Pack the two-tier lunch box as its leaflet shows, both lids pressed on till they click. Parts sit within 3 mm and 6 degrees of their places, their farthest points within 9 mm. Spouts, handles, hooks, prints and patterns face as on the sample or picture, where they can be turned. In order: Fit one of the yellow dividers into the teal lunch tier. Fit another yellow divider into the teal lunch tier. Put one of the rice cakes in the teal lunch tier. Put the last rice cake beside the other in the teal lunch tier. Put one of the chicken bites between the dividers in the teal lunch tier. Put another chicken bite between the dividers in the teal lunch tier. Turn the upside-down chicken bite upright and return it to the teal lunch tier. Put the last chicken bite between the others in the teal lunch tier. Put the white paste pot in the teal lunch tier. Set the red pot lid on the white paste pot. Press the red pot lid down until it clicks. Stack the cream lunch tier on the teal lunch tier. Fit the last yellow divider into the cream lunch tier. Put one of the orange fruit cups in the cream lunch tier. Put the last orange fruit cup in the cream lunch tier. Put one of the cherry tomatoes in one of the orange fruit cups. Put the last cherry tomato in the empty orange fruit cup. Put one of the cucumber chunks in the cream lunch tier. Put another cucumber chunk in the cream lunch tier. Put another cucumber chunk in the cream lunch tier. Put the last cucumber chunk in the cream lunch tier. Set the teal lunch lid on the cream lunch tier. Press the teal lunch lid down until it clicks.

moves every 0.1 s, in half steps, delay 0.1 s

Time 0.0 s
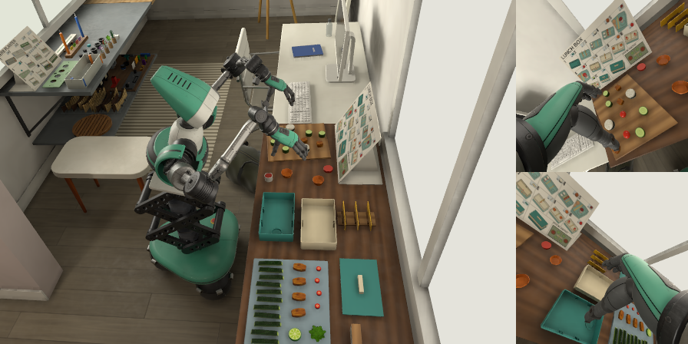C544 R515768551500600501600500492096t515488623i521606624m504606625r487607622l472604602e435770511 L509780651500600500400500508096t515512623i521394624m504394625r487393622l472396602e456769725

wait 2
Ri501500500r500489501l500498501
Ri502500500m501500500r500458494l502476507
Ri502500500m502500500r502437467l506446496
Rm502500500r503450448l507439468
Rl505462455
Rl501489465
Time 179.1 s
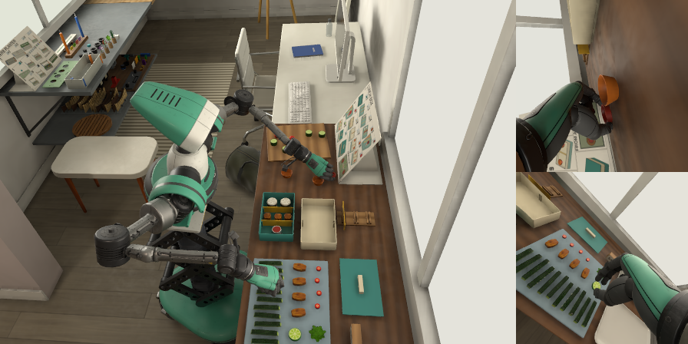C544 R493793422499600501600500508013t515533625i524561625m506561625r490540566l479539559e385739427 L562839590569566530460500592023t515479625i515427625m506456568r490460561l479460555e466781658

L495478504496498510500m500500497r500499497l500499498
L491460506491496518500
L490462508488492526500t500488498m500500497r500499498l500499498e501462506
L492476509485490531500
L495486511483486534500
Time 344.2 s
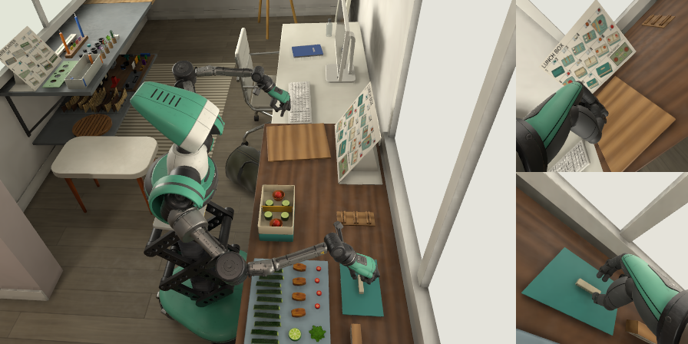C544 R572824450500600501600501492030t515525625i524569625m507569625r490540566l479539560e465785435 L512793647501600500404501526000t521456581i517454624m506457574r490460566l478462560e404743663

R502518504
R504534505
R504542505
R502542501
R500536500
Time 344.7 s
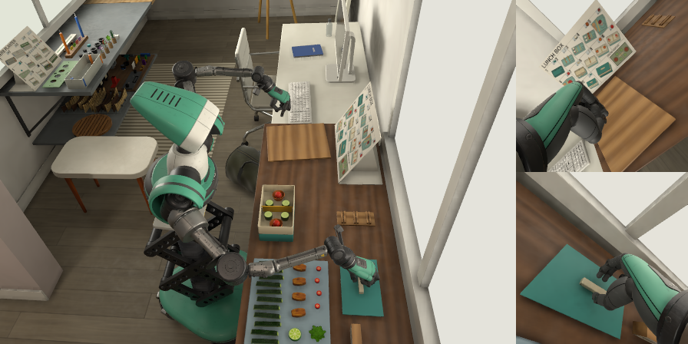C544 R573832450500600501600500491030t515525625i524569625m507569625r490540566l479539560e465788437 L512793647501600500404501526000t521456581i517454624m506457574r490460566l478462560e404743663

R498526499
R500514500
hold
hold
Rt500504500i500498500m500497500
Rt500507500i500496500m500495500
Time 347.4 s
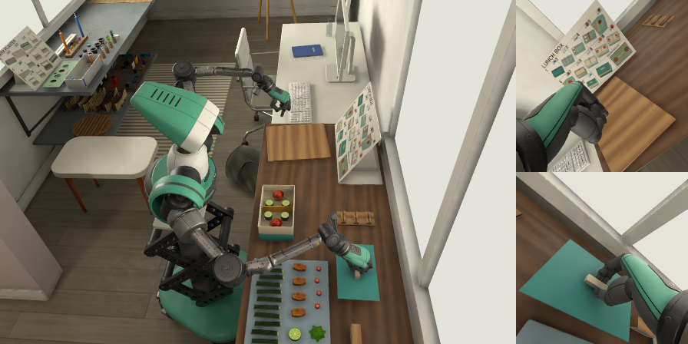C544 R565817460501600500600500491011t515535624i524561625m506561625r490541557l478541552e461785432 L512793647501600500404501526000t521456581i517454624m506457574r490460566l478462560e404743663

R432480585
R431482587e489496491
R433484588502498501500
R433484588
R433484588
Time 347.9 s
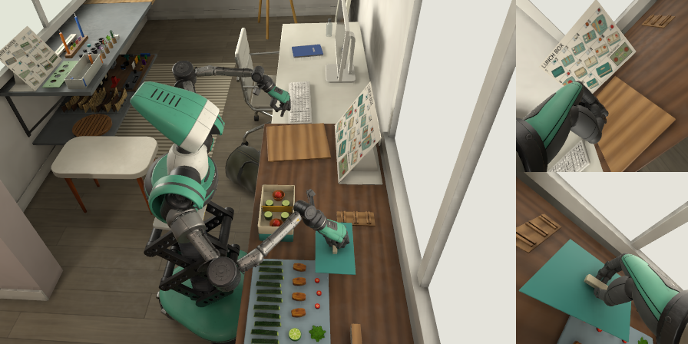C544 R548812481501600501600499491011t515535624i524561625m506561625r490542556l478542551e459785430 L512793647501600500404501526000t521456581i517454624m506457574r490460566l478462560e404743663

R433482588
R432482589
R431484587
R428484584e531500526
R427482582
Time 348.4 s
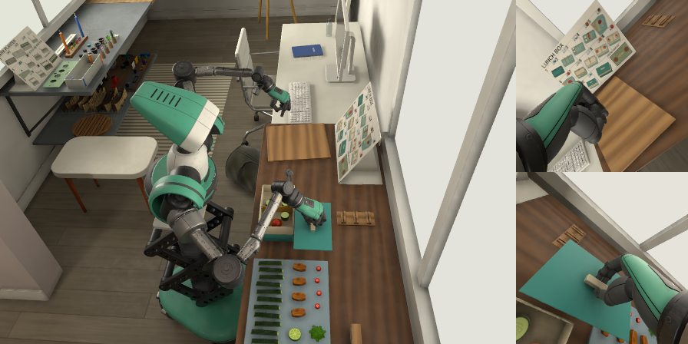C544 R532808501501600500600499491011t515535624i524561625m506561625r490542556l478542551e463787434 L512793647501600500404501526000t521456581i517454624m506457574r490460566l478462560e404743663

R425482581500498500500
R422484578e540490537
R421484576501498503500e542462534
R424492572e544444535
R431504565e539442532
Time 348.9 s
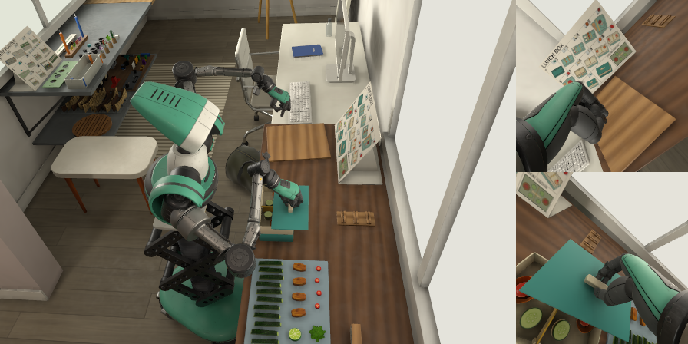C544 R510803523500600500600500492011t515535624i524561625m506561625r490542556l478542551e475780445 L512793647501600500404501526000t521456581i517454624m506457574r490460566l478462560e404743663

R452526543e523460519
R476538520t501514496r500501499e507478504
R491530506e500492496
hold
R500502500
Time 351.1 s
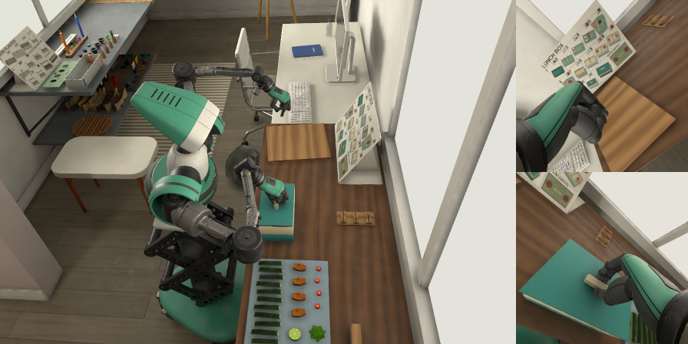C544 R501813531501600500600499492011t515535625i524561625m506561625r490543555l478542551e478772447 L512793647501600500404501526000t521456581i517454624m506457574r490460566l478462560e404743663

hold
hold
hold
hold
Rt500507498i499496499m500496499
Rt499500500i500499500m500499500
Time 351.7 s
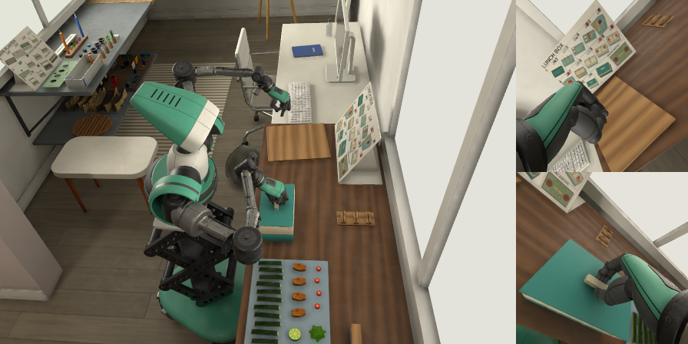C544 R501813531501600500600499492012t515534625i524561625m506561626r490543555l478542551e478772447 L512793647501600500404501526000t521456581i517454624m506457574r490460566l478462560e404743663

Rt500499500i500501500m500501500
Rt500499500i500502500m500502500
Rt500498500i500503500m500502500
Rt500498500i500503500m500503500
Rt500494500i500504500m500504500r500499504l501498502
Rt501496500i500502500l500499503
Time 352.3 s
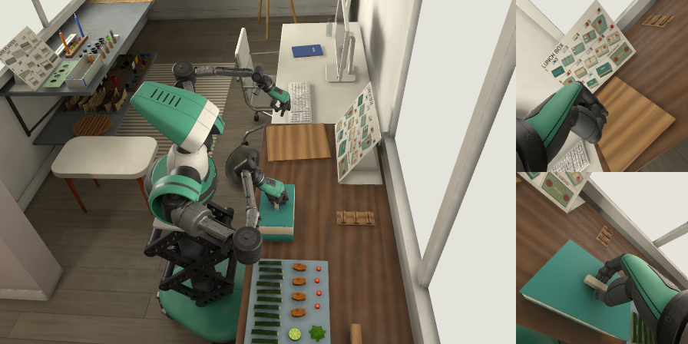C544 R501813531501600500600499492018t514531625i524564626m506564626r490543555l478542551e478772447 L512793647501600500404501526000t521456581i517454624m506457574r490460566l478462560e404743663

Rr500498507l501498506
Rt500499499m500500499r500499504l500499504
hold
Rr500500502l500500502
hold
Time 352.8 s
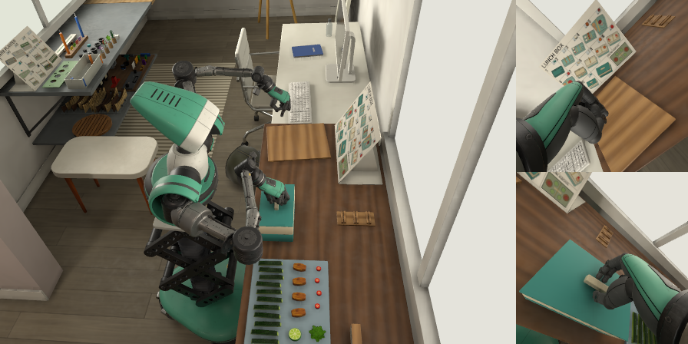C544 R501813531501600500600499492025t515527624i524567626m506566625r490541562l478540557e478772447 L512793647501600500404501526000t521456581i517454624m506457574r490460566l478462560e404743663

Rr500500502
Rr500500502l500500501
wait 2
R498480499499508497500l501499501
R498464499499516497500e513470517
R499468502499524494500e517454525
R499484502499532494500e519454533
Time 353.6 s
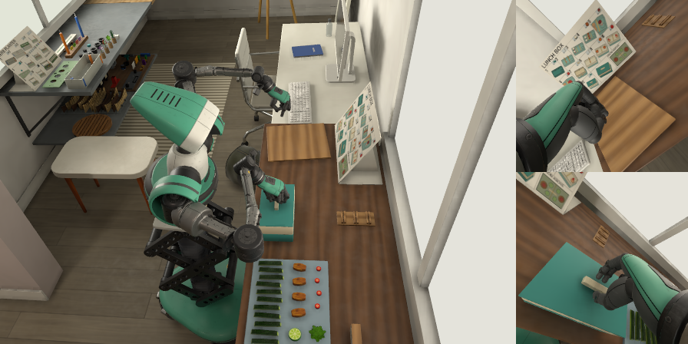C544 R501810531502600500599498486025t515527624i524566626m506566625r490540566l479539559e479770449 L512793647501600500404501526000t521456581i517454624m506457574r490460566l478462560e404743663

R499490502498536492500e520458539
R498494499497536493500e519462545
R498494499497534493500e517466541
R497494501496530495500e513462536
R500494500498518496500
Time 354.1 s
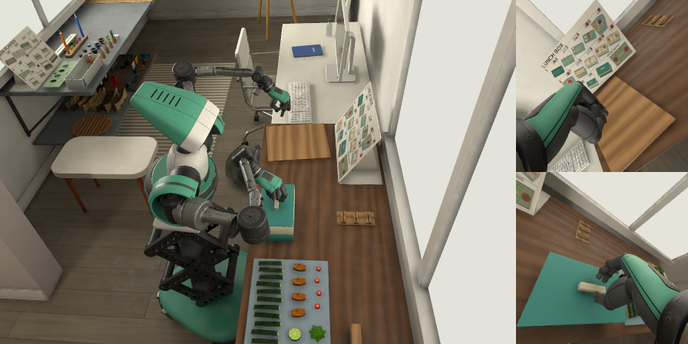C544 R500807531508600496589491455025t515527624i524566626m506566625r490540566l479539560e484757461 L512793647501600500404501526000t521456581i517454624m506457574r490460566l478462560e404743663

hold
hold
R500500500
hold
hold
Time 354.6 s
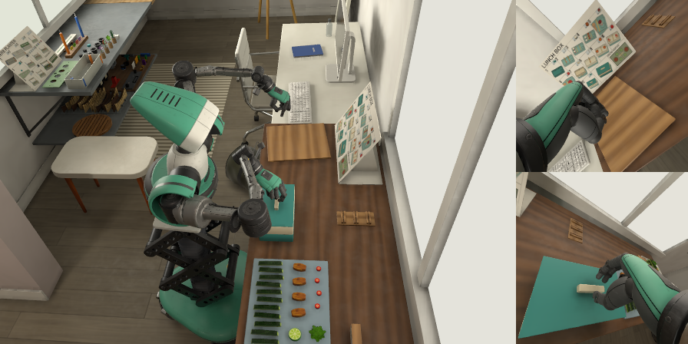C544 R501806531509599494586489450025t515527624i524566626m506566625r490540566l479539560e484756462 L512793647501600500404501526000t521456581i517454624m506457574r490460566l478462560e404743663

Rt505502501i500504500m500501501
Rt528515497i502525500m500514504r500499507l500500501
Rt547533485i503547494m500540504r498507532l499500514
Rt545550469i502563477m499568489r494547553l492522540
Rt520557458i500546477m498563479r490592532l483565537
Rt496546463i500525482r490593497l480578511
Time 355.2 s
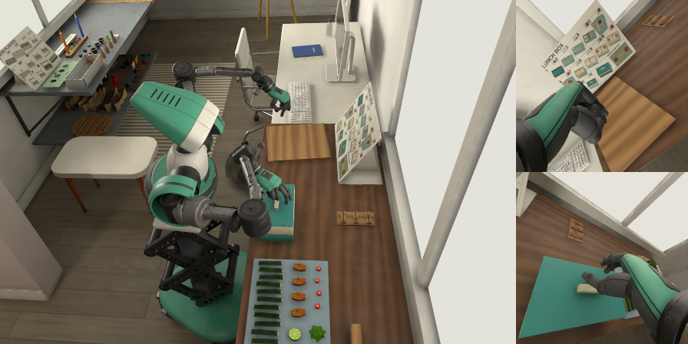C544 R501806531509599494586489451042t568567603i527625613m506623625r485565615l477548591e484756462 L512793647501600500404501526000t521456581i517454624m506457574r490460566l478462560e404743663

Rt490525480i500508492m499514489r499558477l485558486
Rt494507496i499499501m500503497
Rt499493506i493478517m499478513r503496503l498504496
Rt493479513i490445527m499431514r503455521l502484510
Rt481466512i493422519m501405481r506411504l512441511
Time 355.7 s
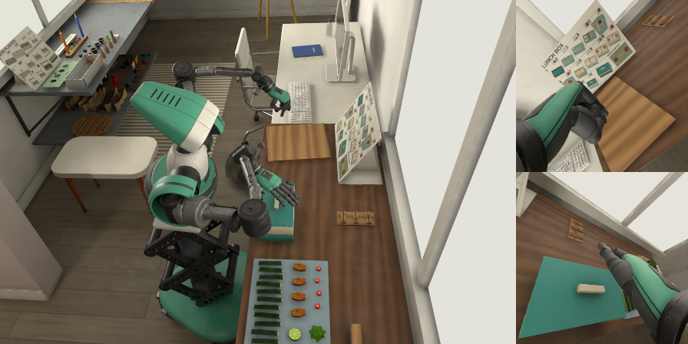C544 R501806531509599494586489451024t561599578i524633608m504641613r482642601l457619589e484756462 L512793647501600500404501526000t521456581i517454624m506457574r490460566l478462560e404743663

Rt469458501i498434505m503426453r507413464l519424481
Rt471465493i501463497m502468455r506448447l516443460
Rt480477495i501486497r502486463l510480463
Rt492491496m500499493l503498484
Rt497497498i500498499l501500495
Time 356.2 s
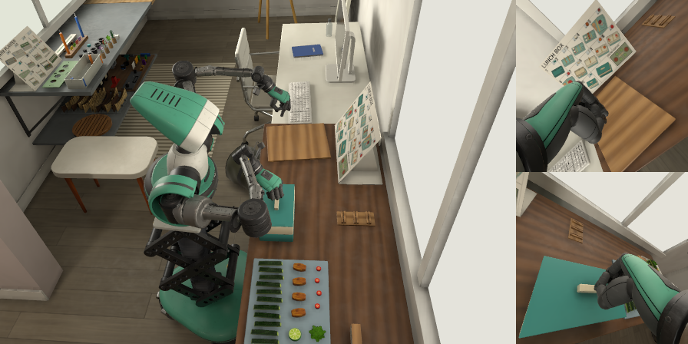C544 R501806531509599494586489451000t526548584i517552626m506544577r490541569l477539565e484756462 L512793647501600500404501526000t521456581i517454624m506457574r490460566l478462560e404743663

R497504501t498498499i500497499r500500499l500500498e500492504
R494514501t498499499e500492507
R493522503t499500498i499500500e501490506
R496524500t499500498i500501500e500490504
R498524499e500490504
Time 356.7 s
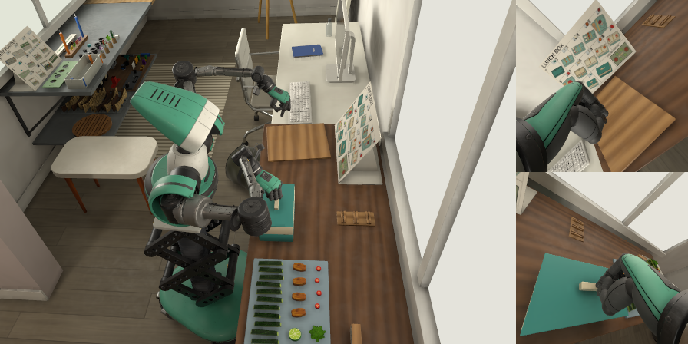C544 R500810532509599494586489451000t522544581i517548625m506543574r490540566l478539560e485754463 L512793647501600500404501526000t521456581i517454624m506457574r490460566l478462560e404743663

R500526500e501492503
R500534500i500502501e501494510
R500542500i499503501e503502507
R499546502i500503501e505508508
Re505512510
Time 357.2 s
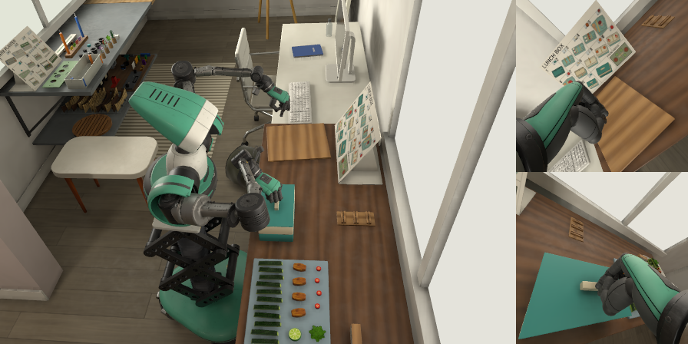C544 R500811531512599495586487450000t521544580i518545623m506543574r490540566l478539560e484750463 L511793647501600500404501526000t521456581i517454624m506457574r490460566l478462560e405743663

R499532502i500503501e503502507
R496510502e497476505
R498488503i499504501e490458505
R499472502i499504501e485452505
R497466501499500502500i499503501e485456502
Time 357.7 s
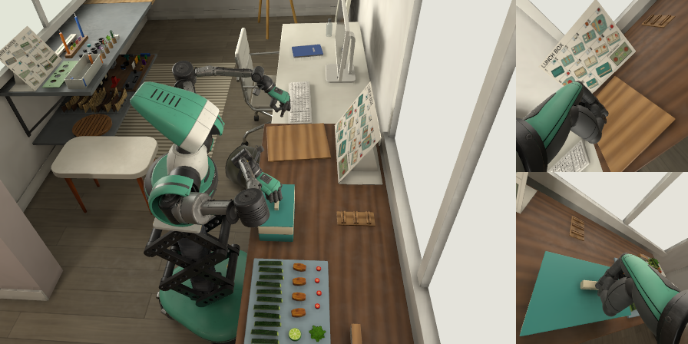C544 R500810531510599495586489450000t521543580i518546624m506543574r490540566l478539560e482743464 L512793647501600500404501526000t521456581i517454624m506457574r490460566l478462560e404743663

R496480500i500502501e490472501
R498494499e497492501
hold
hold
hold
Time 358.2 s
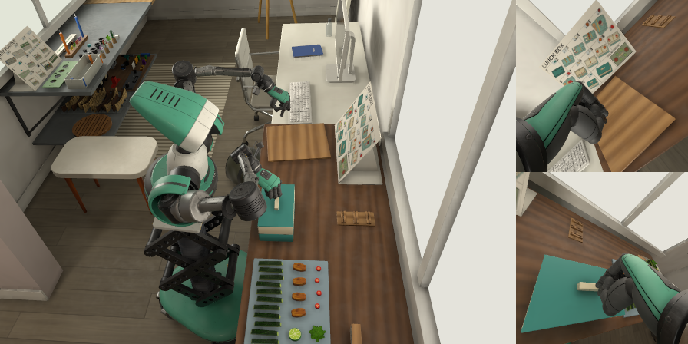C544 R499806531509599494586489450000t521544580i518548625m506543574r490540566l478539560e481739464 L512793647501600500404501526000t521456581i517454624m506457574r490460566l478462560e404743663

hold
R500500500
hold
hold
hold
R507476488500498500500e480468487
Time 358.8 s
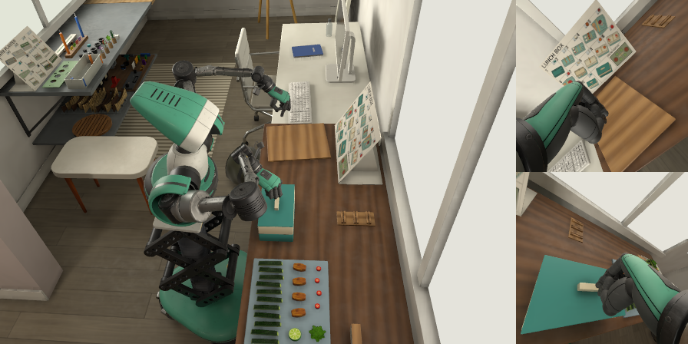C544 R500806531509599494586489450000t521544580i518548625m506543574r490540566l478539560e481739464 L512793647501600500404501526000t521456581i517454624m506457574r490460566l478462560e404743663

R517454473500496500500e464456463
R535456444502492501500e453478428
R550474421501488503500e448506399
R560486405501486503500e440520393
R562490402502484501500e433528401
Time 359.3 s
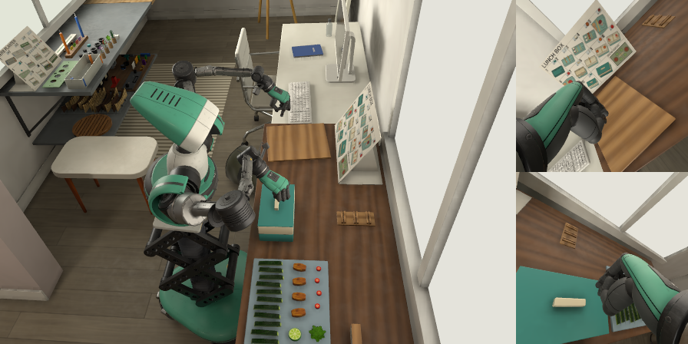C544 R508798519508600495589491456000t521544580i518548625m506543574r490540566l478539560e472735451 L512793647501600500404501526000t521456581i517454624m506457574r490460566l478462560e404743663

R559490403502484501500
R555488402499484502500
R544488397499484502500
R532488393501484503500
R516486389501484503500e411542442
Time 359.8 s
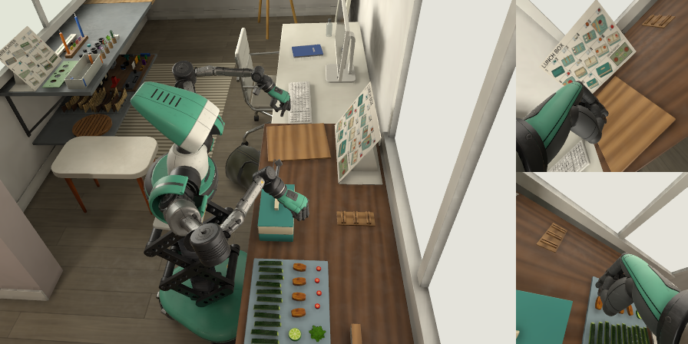C544 R523795490506600498595494471000t521544580i518548625m506543574r490540566l478539560e450746425 L512793647501600500404501526000t521456581i517454624m506457574r490460566l478462560e404743663

R499486388501482503500e401542447
R482486389499482502500
R466488393499482502500
R453488399499484502500
R442488404501484503500
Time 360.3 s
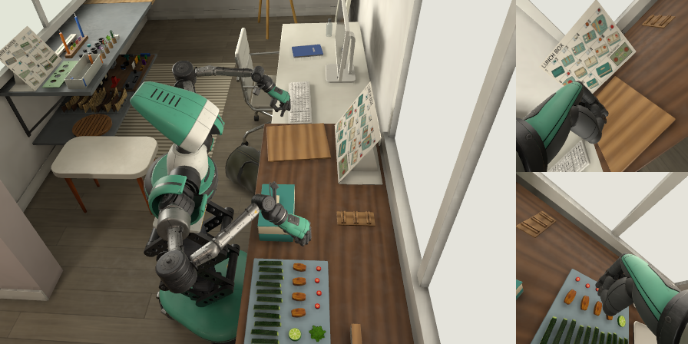C544 R519792464504600499599496485000t521544580i518548625m506543574r490540566l478539560e429757416 L512793647501600500404501526000t521456581i517454624m506457574r490460566l478462560e404743663

R436488407500484504500
R435488409500484504500
R435490409500484504500e422562512
R433492408500486504500e434560518
R435492409498486503500e445554520
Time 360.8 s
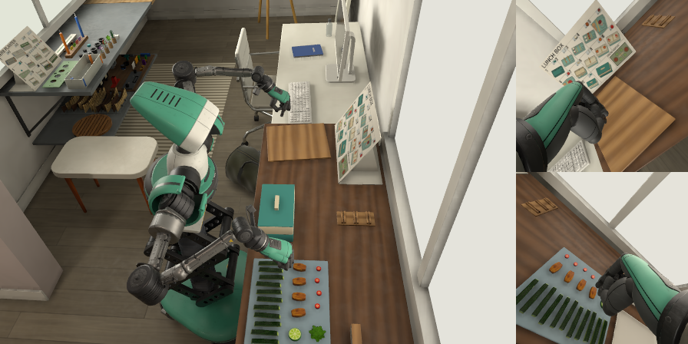C544 R502789440502600500600498499000t521544580i518548625m506543574r490540566l478539560e404773415 L512793647501600500404501526000t521456581i517454624m506457574r490460566l478462560e404743663

R439496417498486503500
R455520441500488504500
R475536468
R491528487499498502500
R498510496
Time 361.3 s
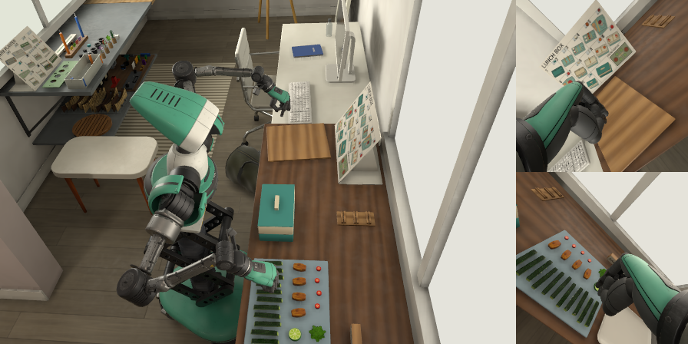C544 R491793424500600500600500508000t521544580i518548625m506543574r490540566l478539560e393783420 L512793647501600500404501526000t521456581i517454624m506457574r490460566l478462560e404743663

hold
R500500500
Li500498501
Lt499500507i499490503m500500504
Lt498508529i499473505m499497521r500501513l501502505
Lt495532542i501455502m498476542r499493537l500499526
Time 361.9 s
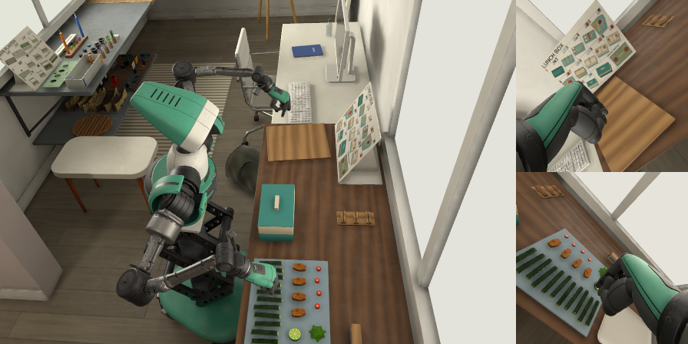C544 R491794424500600499600500508000t521544580i518548625m506543574r490540566l478539560e392783420 L512793647501600500404501526000t521456585i517447626m506457577r490460567l478462560e404743663

Lt495549533i503456498m498445544r498456553l497475545
Lt496547513i504472496m499448527r498439540l493445539
Lt499526501i503484496m500464508r499449516l494442516
Lt500511499i502493498m500483500l498459496
Lt500504499r500487498
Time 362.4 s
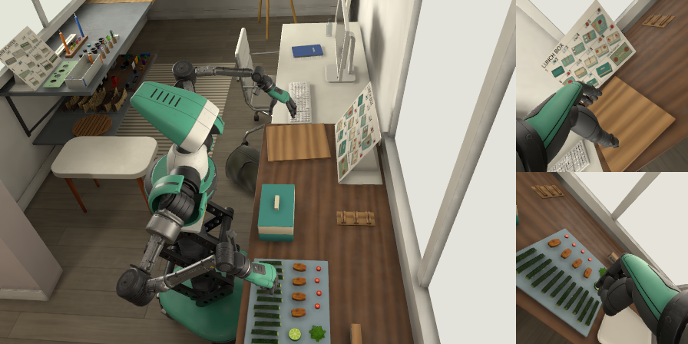C544 R491794424500600499600500508000t521544580i518548625m506543574r490540566l478539560e392783420 L512793647501600500404501526096t515509624i520396625m504400626r488403623l472408608e404743663

Ll500492496
Ll500497498
Rt500501508i499509502m500500504r500499501
Rt498492529i499527504m499503520r500498513l501498505
Rt496468542i499544502m498524541r499508537l500500526
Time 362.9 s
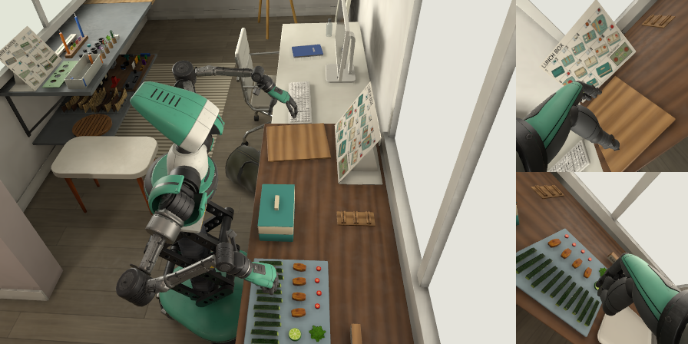C544 R491794424500600499600500508000t521544585i517551626m506543577r490540567l478539560e392783420 L512793647501600500404501526096t515512623i521394624m504394625r488393622l472396602e404743663

Rt495449533i503549498m498555544r498545552l497525546
Rt496455514i503531497m499552528r498561540l493555539
Rt498473500i502518496m500534508r499550516l494558516
Rt499489498i502508498m500517500r500525501l499536498
Rr500513498l500516495
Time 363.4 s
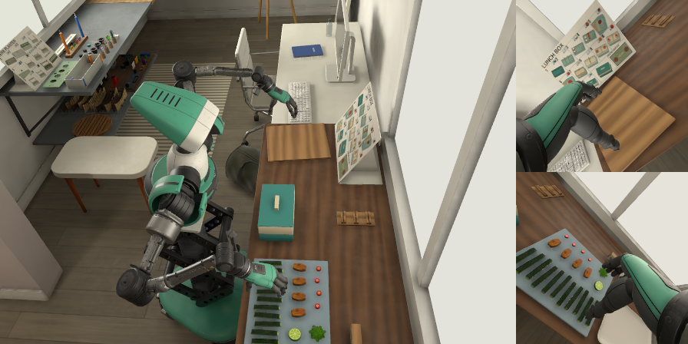C544 R491794424500600499600500508095t515491624i519603625m504599625r488597623l472591608e392783420 L512793647501600500404501526096t515512623i521394624m504394625r488393622l472396602e404743663

Rl501507497
Rl500505497
Rl500503498
hold
hold
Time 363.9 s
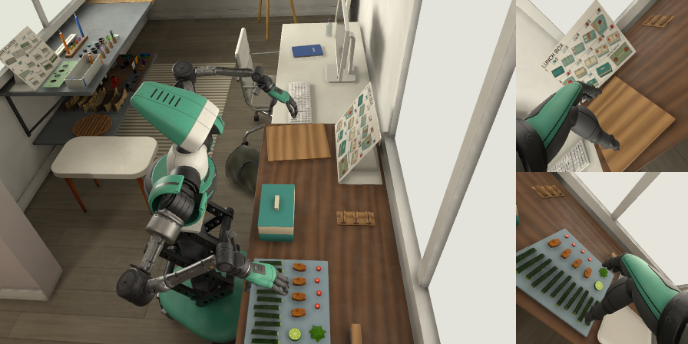C544 R491794424500600499600500508096t515488623i521604625m504606625r488607622l473601604e392783420 L512793647501600500404501526096t515512623i521394624m504394625r488393622l472396602e404743663

hold
hold
hold
hold
hold
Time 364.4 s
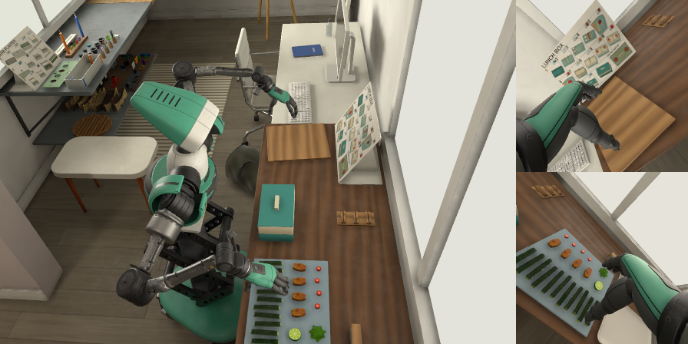C544 R491794424500600499600500508096t515488623i521604625m504606625r488607622l473601604e392783420 L512793647501600500404501526096t515512623i521394624m504394625r488393622l472396602e404743663

hold
hold
hold
hold
hold
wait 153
done
